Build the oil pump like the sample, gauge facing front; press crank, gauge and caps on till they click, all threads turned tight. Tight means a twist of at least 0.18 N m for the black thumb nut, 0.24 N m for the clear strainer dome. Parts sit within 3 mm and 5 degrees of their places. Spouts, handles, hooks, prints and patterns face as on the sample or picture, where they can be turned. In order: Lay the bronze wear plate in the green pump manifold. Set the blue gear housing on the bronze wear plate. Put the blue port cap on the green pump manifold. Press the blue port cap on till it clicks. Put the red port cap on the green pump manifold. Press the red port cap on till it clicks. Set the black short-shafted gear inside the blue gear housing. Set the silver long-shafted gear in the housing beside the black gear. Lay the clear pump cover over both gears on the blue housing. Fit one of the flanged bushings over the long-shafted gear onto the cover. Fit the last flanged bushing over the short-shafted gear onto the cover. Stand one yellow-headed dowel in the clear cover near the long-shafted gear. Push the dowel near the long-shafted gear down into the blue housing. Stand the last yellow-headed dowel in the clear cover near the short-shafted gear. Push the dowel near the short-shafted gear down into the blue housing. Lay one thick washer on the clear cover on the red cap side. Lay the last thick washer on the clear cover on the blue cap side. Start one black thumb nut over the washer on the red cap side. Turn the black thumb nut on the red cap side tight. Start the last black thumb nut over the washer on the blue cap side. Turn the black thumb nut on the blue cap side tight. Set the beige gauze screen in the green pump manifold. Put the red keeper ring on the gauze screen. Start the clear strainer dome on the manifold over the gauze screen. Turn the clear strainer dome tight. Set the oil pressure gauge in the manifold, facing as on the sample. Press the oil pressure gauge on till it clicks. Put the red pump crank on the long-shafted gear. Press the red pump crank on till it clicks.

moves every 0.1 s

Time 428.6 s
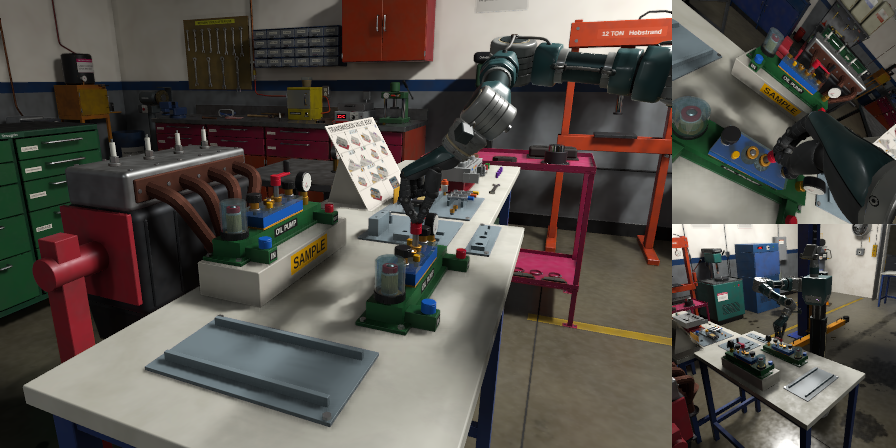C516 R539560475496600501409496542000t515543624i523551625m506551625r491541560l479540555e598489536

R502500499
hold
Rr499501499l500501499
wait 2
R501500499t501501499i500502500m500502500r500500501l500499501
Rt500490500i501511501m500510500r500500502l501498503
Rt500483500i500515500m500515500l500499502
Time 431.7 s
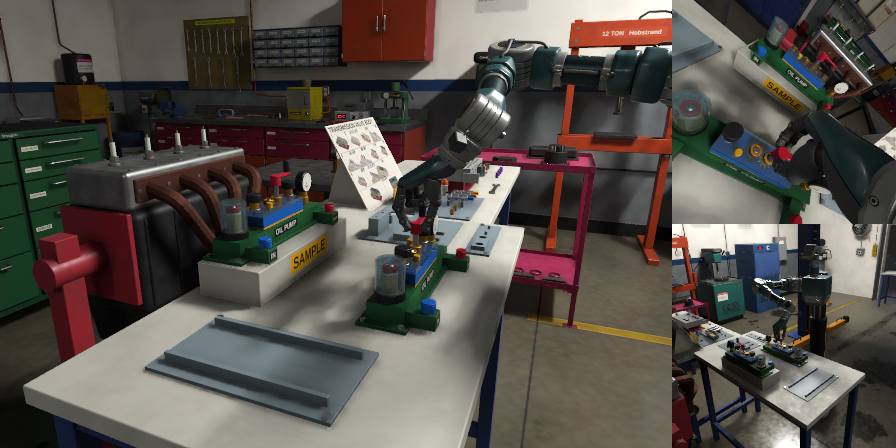C516 R539564475500600500410500543015t516532624i523562625m506562625r490540564l479539558e598491535

R501499499i499494499r500500497
R500497499t500510497r500500497l501500498
R500496499500499500500l501500498
Rm499495498r500500497l500500498
Rr500500497l500500498
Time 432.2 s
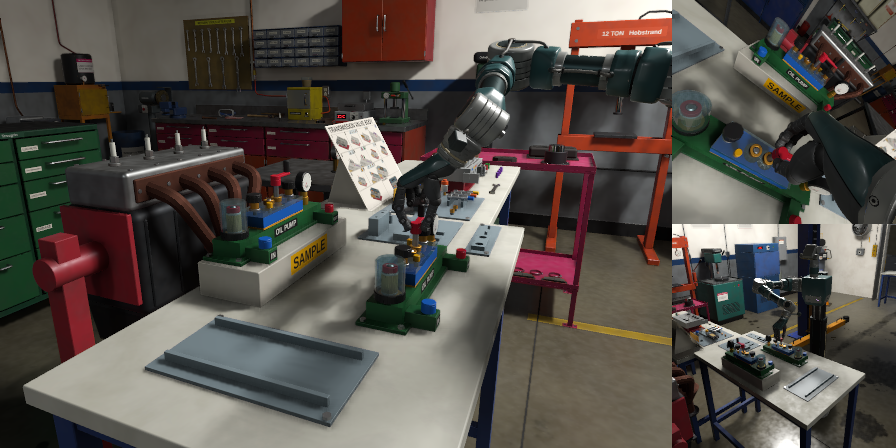C516 R539564475500600499409500542015t515532624i523562626m506562625r490540560l479540555e598491535

hold
R501498499t501510497r500501498l500501498
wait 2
Rt500505499i500497499m500497499
R501499499t499500500i500499500m500500501r500499501l500499501
Rt500499500i500501500m500501500
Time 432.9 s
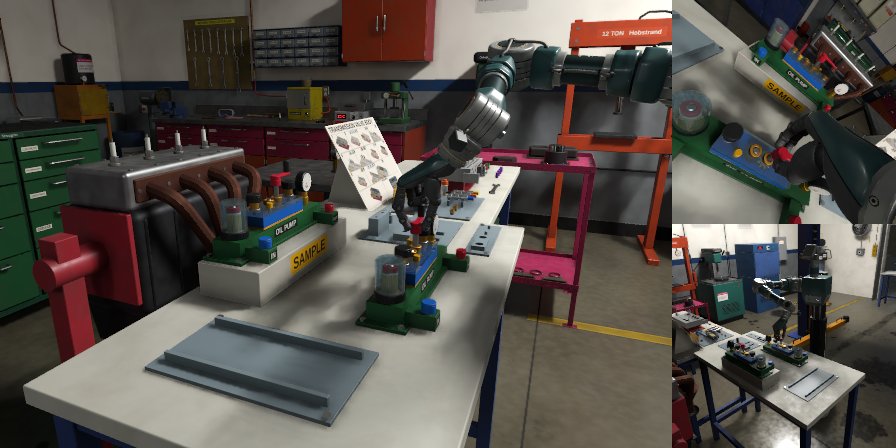C516 R539564475500600500409500542016t514531624i524562626m506563626r490540558l478540553e598491536

Rt500499500i500502500m500502500
Rt500498500i500503500m500502499
R501497499t500498500i500503500m500503500
R501491499t500492500i500509500m500508500r500500502l501500502
R502482499t500487500i500513500m500513500r500500503l501500504
R507470501t500483500i500517500m500517500r500500503
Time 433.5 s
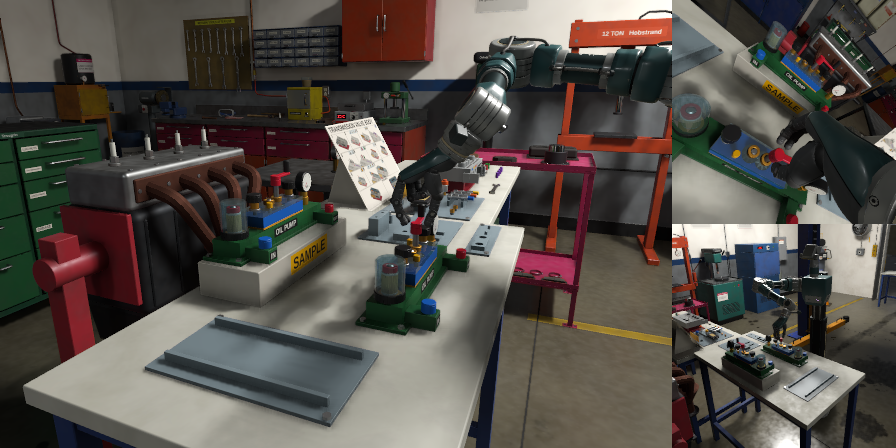C516 R539560475500600500409500542034t514523625i524572626m506571626r490540561l479539555e599489536

R514462504t500481500i500517500m501518500l500500504
R520460507i500512500r500500502l500500502
R522464509r500500502l500500502
R518477507r500500502
R513491504r500500502
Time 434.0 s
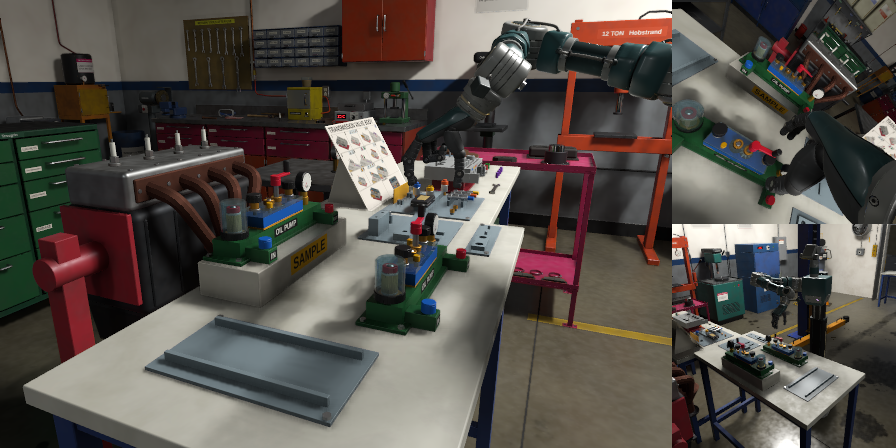C516 R548543479499600499409500542070t514504625i524589626m507589626r491540564l479539559e606480543

R507500501
R503502500
R501502499r500501501
hold
hold
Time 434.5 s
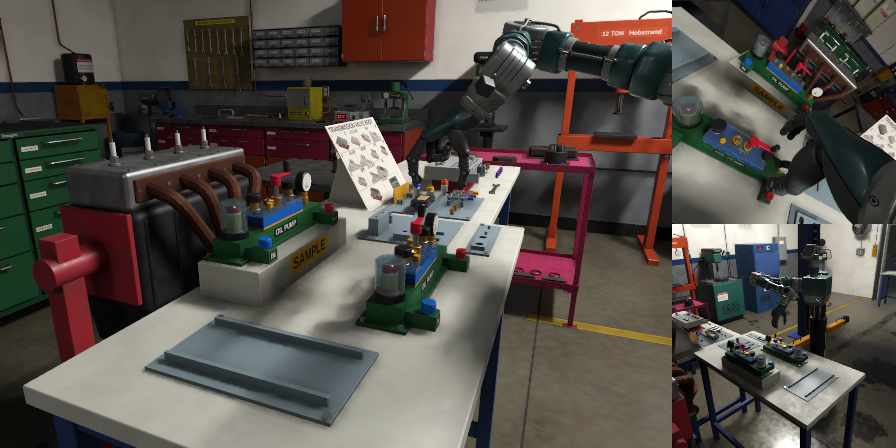C516 R549543479500600499409500542070t514504624i524589626m507589626r491540566l479539559e606480544

hold
R498503502501499500500t501505500i500497500m500494500
R494508506501497500500t501511500i500491500m500489500
R490512511500495500500t500511500i500490500m500488500
R489513512500495500500t500511500i500490500m500488500
R491511510500495500500t500510500i500489500m500487500
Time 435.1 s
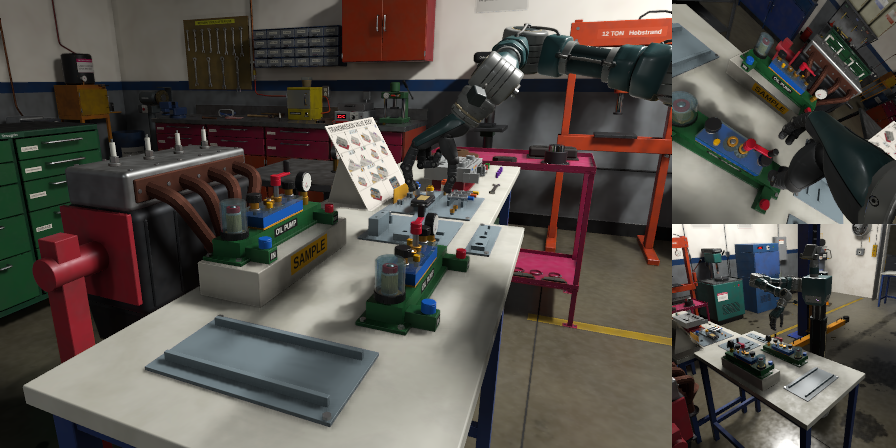C516 R546548484500600500407500537047t515515625i524579626m507576626r491540566l479539559e608483546

R494508506t500509500i500488500m500494500
R497504503500498500500t500509500i500493500m500494500
R498502501t500503500i500495500
Rm500499500
Rt500505499i500495499m500496499r499500499
